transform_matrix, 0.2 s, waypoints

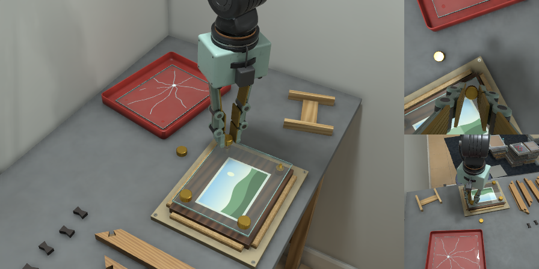R 785 -221 85, -1 0 -100, -59 -80 0, 24. Camera 456 507 808, 35 -65 -68, -87 -49 2
matrix: 0.804 -0.595 -0.005 0.785 -0.595 -0.804 0.001 -0.221 -0.005 0.002 -1.000 0.085; gripper: 0.024

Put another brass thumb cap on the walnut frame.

matrix: 0.804 -0.595 -0.004 0.784 -0.595 -0.804 0.001 -0.221 -0.004 0.002 -1.000 0.081; gripper: 0.000
